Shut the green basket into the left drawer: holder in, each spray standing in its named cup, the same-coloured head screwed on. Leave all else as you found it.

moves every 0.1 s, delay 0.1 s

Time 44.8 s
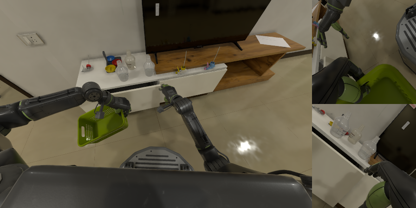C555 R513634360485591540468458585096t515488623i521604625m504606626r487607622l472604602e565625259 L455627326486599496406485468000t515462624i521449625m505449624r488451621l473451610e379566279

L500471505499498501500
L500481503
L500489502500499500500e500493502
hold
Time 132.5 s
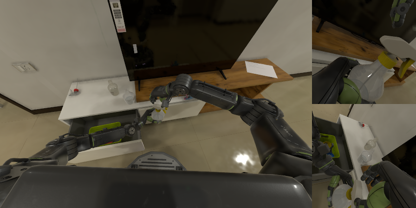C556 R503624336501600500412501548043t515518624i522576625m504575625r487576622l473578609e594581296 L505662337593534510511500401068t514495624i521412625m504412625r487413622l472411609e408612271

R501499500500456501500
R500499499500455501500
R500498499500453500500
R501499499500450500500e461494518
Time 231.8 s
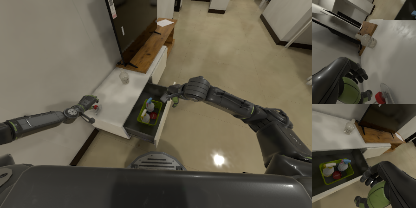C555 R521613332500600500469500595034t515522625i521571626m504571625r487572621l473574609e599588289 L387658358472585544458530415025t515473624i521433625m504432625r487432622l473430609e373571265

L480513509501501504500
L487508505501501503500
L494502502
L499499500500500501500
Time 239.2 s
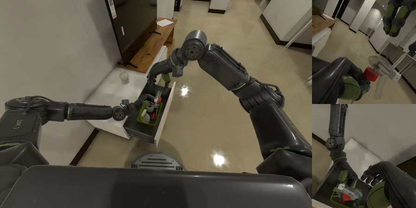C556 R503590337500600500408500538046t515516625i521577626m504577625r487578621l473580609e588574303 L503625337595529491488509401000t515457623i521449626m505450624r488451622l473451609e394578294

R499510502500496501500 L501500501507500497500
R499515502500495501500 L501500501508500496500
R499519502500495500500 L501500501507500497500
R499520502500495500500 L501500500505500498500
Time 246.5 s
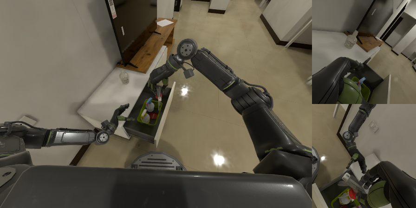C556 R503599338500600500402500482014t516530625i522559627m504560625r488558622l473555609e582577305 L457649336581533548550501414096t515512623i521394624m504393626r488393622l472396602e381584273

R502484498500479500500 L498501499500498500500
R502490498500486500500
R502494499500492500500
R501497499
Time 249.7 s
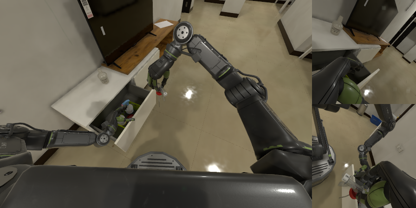C556 R502586339500600500414500450014t515530625i522559627m504560625r488559621l473555609e574566311 L454646338579534551555500416096t515512623i521394624m504393626r488393622l472396602e381580274

B516490508
B522485512
B527482515
B532479517
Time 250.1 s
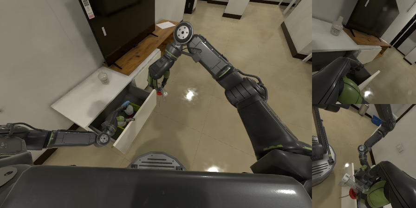C555 R505591340500600500414500449014t515530625i522559627m504560625r488559621l473555609e578571315 L457650339578534552555500417096t515512623i521394624m504393626r488393622l472396602e385584276

B537476520
B541473523
Rt501524491m500496498r500496498 B545470525
B549468526
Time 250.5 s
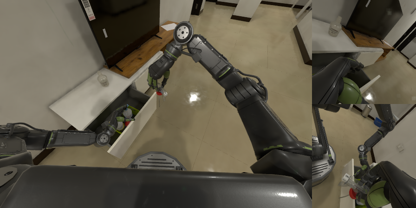C555 R507590339500600500414500449014t515530625i522559627m504560625r488559621l473555609e579569312 L459649338579534552555500416096t515512623i521394624m504393626r488393622l472396602e385583274

B553466528
B555465530
B557464531
B559462532
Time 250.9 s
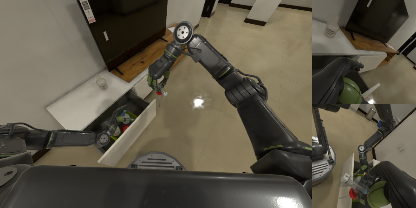C555 R507594345500600500414500449014t515530625i522559627m504560625r487559621l473555609e581573322 L459653343578534552556500417096t515512623i521394624m504393626r488393622l472396602e388587280

B560462533
B560461533
Rt501524492r501497499 B561461533
B561461532
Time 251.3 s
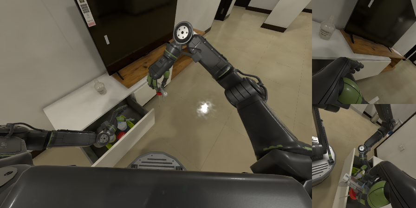C555 R505590341500600500414500449014t515530625i522559627m504560625r487559621l473555609e577569314 L457649340578534552555500416096t515512623i521394624m504393626r488393622l472396602e384583276

B559462532
B557464531
B556465530
L500499499 B553466529
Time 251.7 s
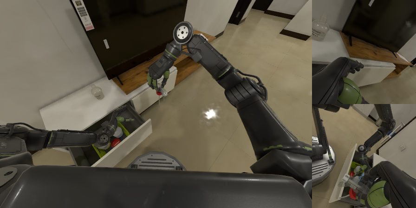C556 R507592343500600500415500448014t515530625i522559627m504560625r488559621l473555609e581571320 L460651341578534553556500417096t515512623i521394624m504393626r488393622l472396602e389585277

B550467527
B547470525
B542473523
B537476521
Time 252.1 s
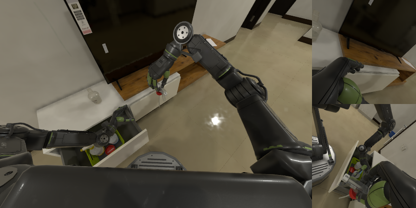C556 R504587342500600499413500450014t515530625i522559627m504560625r488559621l473555609e575567314 L456647341579534551554500416096t515512623i521394624m504393626r488393622l472396602e382581277

B532478518
B528481515
B523485512
B518489510
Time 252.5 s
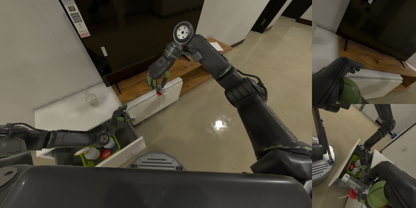C556 R504590338500600499413500451014t515530625i522559627m504560625r488559621l473555609e576569309 L456649337579534550554500416096t515512623i521394624m504393626r488393622l472396602e382583274

B512492507
B506496503
hold
hold
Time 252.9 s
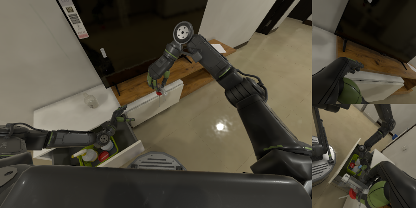C556 R505589335500600499414500449014t515530625i522559627m504560625r488559621l473555609e577568307 L457648333578534552555500417096t515512623i521394624m504393626r488393622l472396602e384582268

Rt502525492r500497499
hold
hold
hold
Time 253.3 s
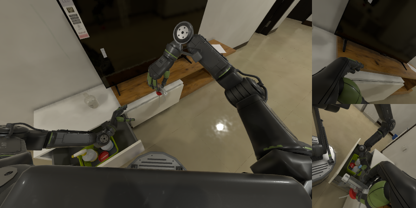C555 R501589337500600500413500450014t515530625i522559627m504560625r488559621l473555609e573569309 L453649336579534551554500416096t515512623i521394624m504393626r488393622l472396602e379583273

hold
L495500500500498500500
L488501501500496500500
L478502501500493500500
L469503502500491500500
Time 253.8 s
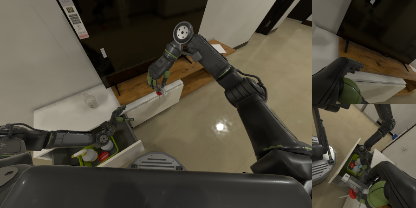C555 R505589335500600500414500449014t515530625i522559627m504560625r488559621l473555609e577568307 L454648334577534554558500418096t515512623i521394624m504393626r488393622l472396602e384582268

L460506504500488500500
L455506505500486501500
L453506504500486501500e495496494
L453506505500486500500e497497496
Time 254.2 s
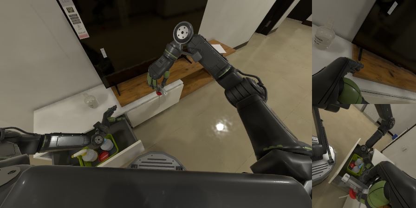C555 R501589337500600500413500450014t515530625i522559627m504560625r488559621l473555609e573569309 L433652339567534565570500428096t515512623i521394624m504393626r488393622l472396602e376581268

L453507505500486500500e498498496
L453507505500485500500
L454506505500485500500
L454506505500486500500
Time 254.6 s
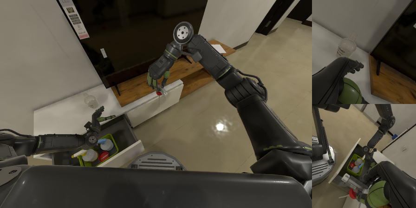C555 R501590337500600500413500450014t515530625i522559627m504560625r488559621l473555609e573569309 L409656342550534580585500447096t515512623i521394624m504393626r488393622l472396602e374580265

L454507505500486501500
L453507505500485501500
L454506505500485500500e502502503
L456506506500486500500e503502505
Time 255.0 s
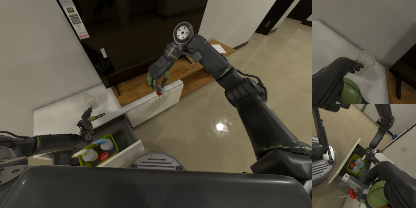C555 R501590337500600500413500450014t515530625i522559627m504560625r488559621l473555609e573569309 L387659345531534589594500467096t515512623i521394624m504393626r488393622l472396602e375581265

L460505506500488500500e503504504
L466504504500489500500
L475502502500492501500
L485501501499495501500
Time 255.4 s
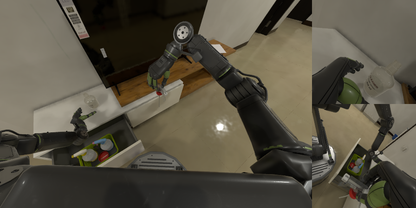C555 R501589337500600500413500450014t515530625i522559627m504560625r488559621l473555609e573569309 L370662347515534593599500484096t515512623i521394624m504393626r488393622l472396602e376583266

Rt503525492 L493500501499497500500
L499499501500499500500
L501498500
hold
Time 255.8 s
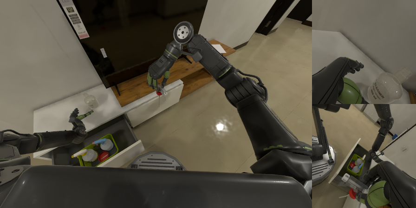C555 R501589337500600500413500450014t516531625i522560627m504560625r488559621l473555609e573569309 L367662348512534593599500487096t515512623i521394624m504393626r488393622l472396602e376583266

hold
L501500502
L501501507
L502502513
L502503518
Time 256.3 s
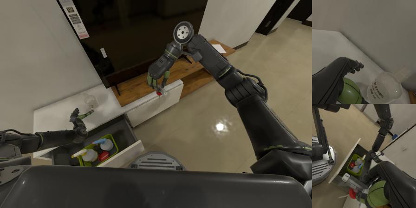C555 R501589337500600500413500450014t516531625i522560627m504560625r488559621l473555609e573569309 L367663349512534593599500487096t515512623i521394624m504393626r488393622l472396602e377584267

L503504522
L503503524
L504502525e515508517
L504501525
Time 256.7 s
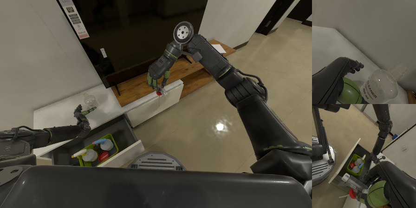C555 R501589337500600500413500450014t516531625i522560627m504560625r488559621l473555609e573569309 L368665358512534593599500487096t515512623i521394624m504393626r488393622l472396602e382588271

L504500524
L503500520
L503499517
L502498512
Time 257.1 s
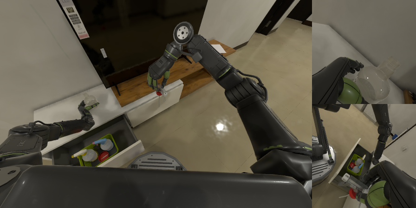C555 R505589335500600500414500449014t516531625i522560627m504560625r488559621l473555609e578568307 L373665365511534593599500488096t515512623i521394624m504393626r488393622l472396602e393591274

L501498508
L501498505
hold
hold
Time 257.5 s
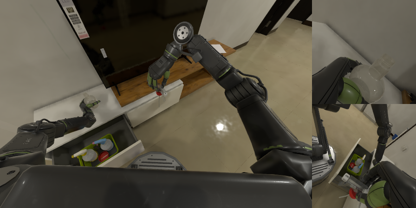C555 R505589335500600500414500449014t516531625i522560627m504560625r488559621l473555609e578568307 L374665369511535593599500488096t515512623i521394624m504393626r488393622l472396602e396592276

hold
Lt500490501i500505501m500505499r500505500l500503502
hold
Li500507501r500505500
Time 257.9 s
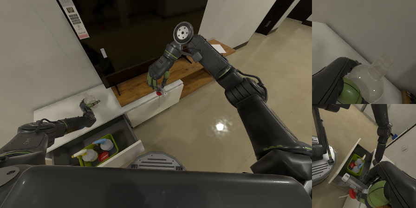C555 R505589335500600500414500449014t516531625i522560627m504560625r488559621l473555609e578568307 L374665369511535593599500488095t515507624i521397625m504396625r488396622l472397603e396592276

Lt500494500i500506500m499505500r500505500
Lt500493500i500505500m499506500r500505500l500502501
Lt500493500i500504500m500506500r500505500l500502501
Lt500499500i500505500m500505500r500505500
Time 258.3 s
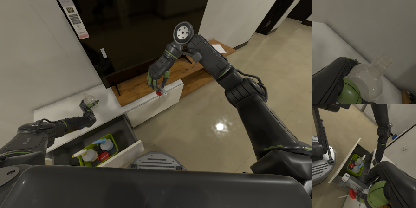C555 R505589335500600500414500449014t516531625i522560627m504560625r488559621l473555609e578568307 L374665369511535593599500488079t515498624i521405625m504403625r488402622l472400604e396592276

Li500502500m500505500r500505500
Li500499500m500506500r500505500l500501501
Li500498500m500505500r500505500
Lm500505500r500505500l500498499
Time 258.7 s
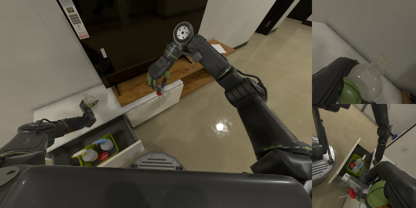C555 R501590337500600500413500450014t516531625i522560627m504560625r488559621l473555609e573569309 L370666373512535593599500487076t515498624i521406625m504409625r488409622l472401605e391593280

Lm500505500r500505500
Lm500501500r499500500
Lt500489501i500505501m500501500r500501500l500501500
Lt501479500i500510501m500503500r500502500l500501500
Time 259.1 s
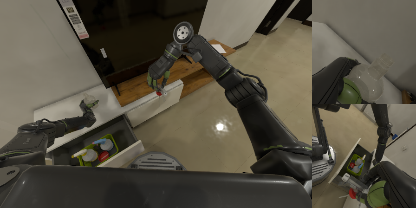C555 R505589335500600500414500449014t516531625i522560627m504560625r488559621l473555609e578568307 L374665369511535593599500488074t515498624i521406625m504412625r487411622l472399604e396592276

Lt501473499i500513501m500506500r500503500l500499500
L500497499m500507499r500504500l500505502
L500495498i500511500m500509499r500505500l500514505
L499491493l500497498
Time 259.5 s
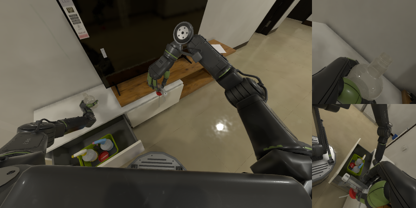C555 R505589335500600500414500449014t516531625i522560627m504560625r488559621l473555609e578568307 L374665369511535593599500488067t515493625i521410626m504412625r487411622l472403606e396592276

L499488486r500505500l500509503
Rt501524492i498483494r500498499 L497488475501501500500t501477498i500508500r500505500
L496490465500503500500e476483481
L494492456500503500500e476482478
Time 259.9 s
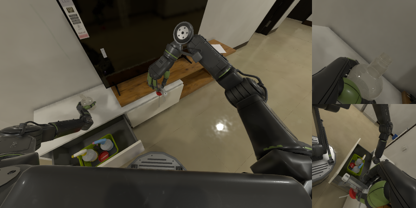C555 R505589335500600500414500449014t515531625i522560627m504560625r488560621l473555609e578568307 L373661358512535593599500487066t515493624i521411625m504412625r487412622l472414609e387585269

L494494452500503500500e479484475
L494496449500504500500e482486475
L493496449501504500500e484486475
L493496449501503500500e487487478
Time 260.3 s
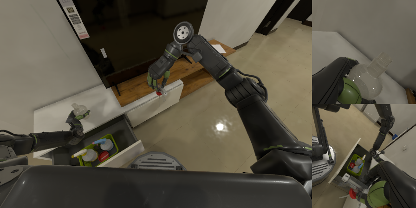C555 R501590337500600500413500450014t515531625i522560627m504560625r488560621l473555609e573569309 L366660341518535592598500481066t515493624i521411625m504412625r487412622l472414610e373579262

L493496449500503500500
L494496449500504500500
L494496449500504500500
L496496453500504500500
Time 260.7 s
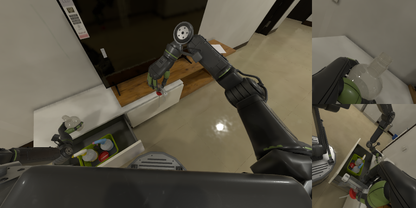C555 R501590337500600500413500450014t515531625i522560627m504560625r488560621l473555609e573569309 L363659319523535591597500476066t515493624i521411625m504412625r487412622l472414610e369574253

L499497457501504500500
L508498467501506500500
L520498480500509500500
L532498494500512500500t499478498i500509501
